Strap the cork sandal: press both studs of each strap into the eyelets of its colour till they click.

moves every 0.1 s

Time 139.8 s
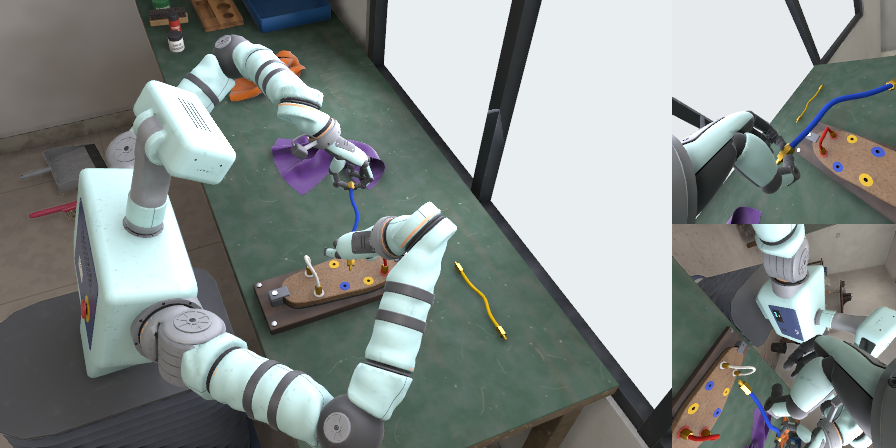C548 R507707423500582557400500501014t514520590i514559592m505537562e503706344 L507721475500598483400500502003t515473591i515452591m506462552e444691545

hold
hold
L498498500
hold
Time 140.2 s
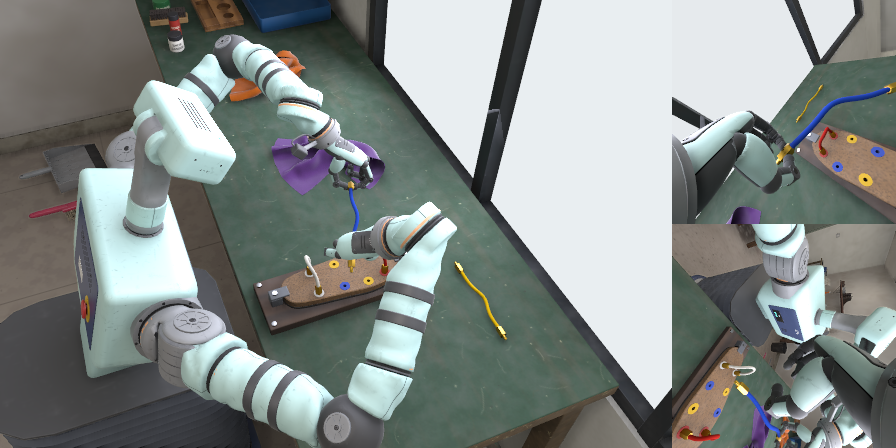C548 R507707423500582557400500501014t514520590i514559592m505537562e503706344 L507721475500598483400500502003t515473591i515452591m506462552e444691545

L498498501
hold
hold
hold
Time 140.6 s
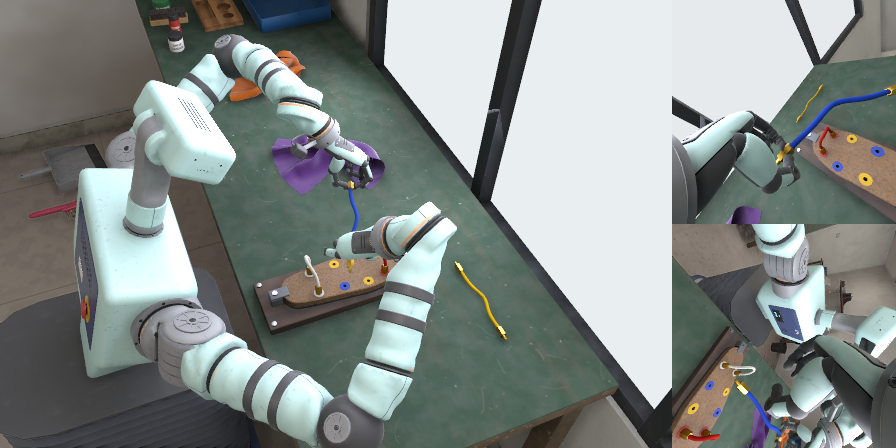C548 R507707423500582557400500501014t514520590i514559592m505537562e503706344 L507721475500598483400500502003t515473591i515452591m506462552e444691546

hold
hold
hold
hold
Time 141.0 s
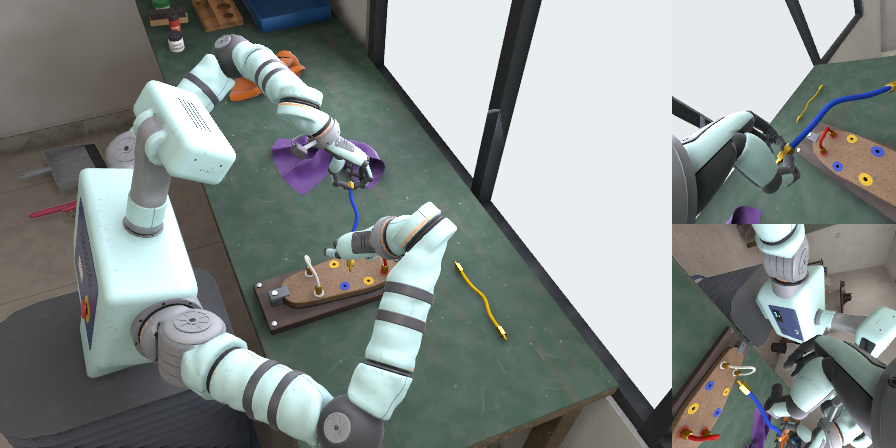C548 R507707423500582557400500501014t514520590i514559592m505537562e503706344 L507721475500598483400500502003t515473591i515452591m506462552e444691546

hold
hold
hold
hold
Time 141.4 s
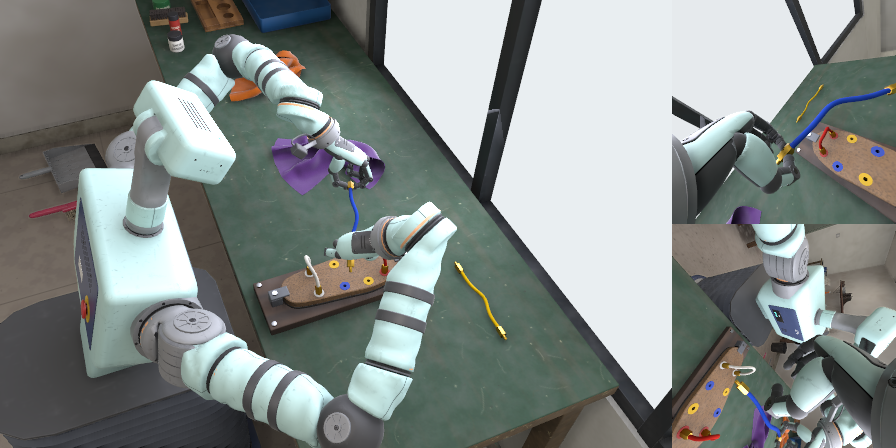C548 R507707423500582557400500501014t514520590i514559592m505537562e503706344 L507721475500598483400500502003t515473591i515452591m506462552e444691546

R498501502501500500500t499495500i499504500
R499505503504500501500t499494500i499506500
R499513506509499504500
R500521509513499506500
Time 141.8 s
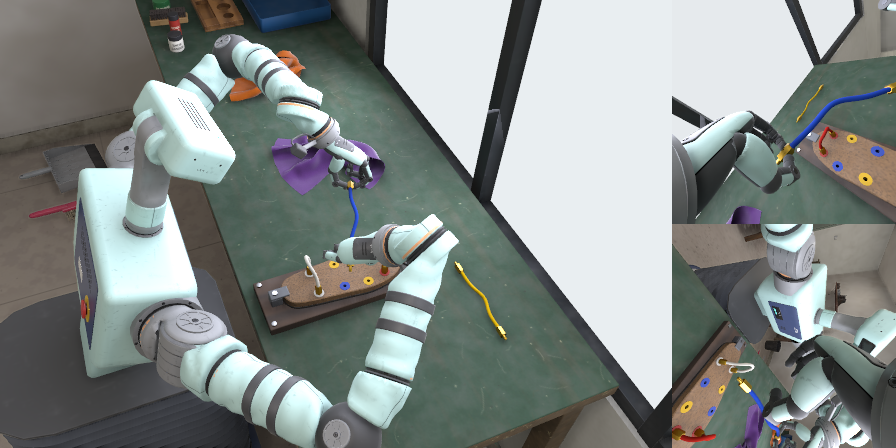C548 R507712425497576565400496500022t513515590i513564592m505537562e502709343 L507721475500598483400500502003t515473591i515452591m506462552e444691546

R500524510515499506500t500499500
R500523510515498506500e499528494
R499516508511498504500
R499508505506499502500
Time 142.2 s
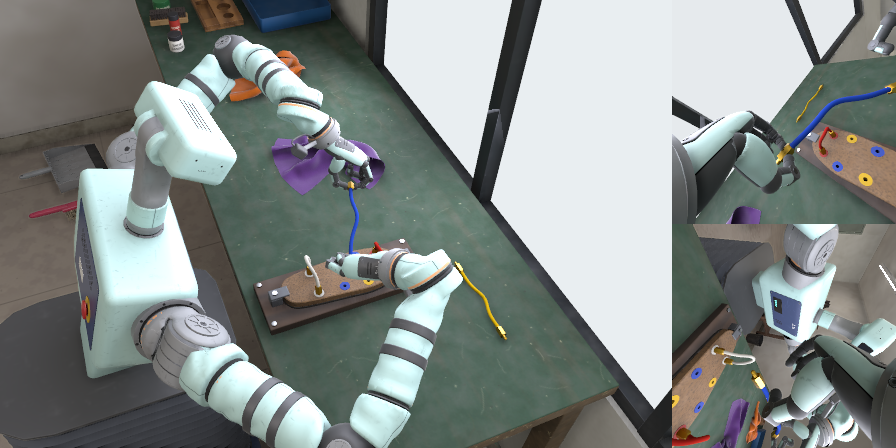C548 R507720429490562578401489496023t513515590i513565592m505537562e501719340 L507721475500598483400500502003t515473591i515452591m506462552e444691546

R498502502502500501500
hold
hold
hold
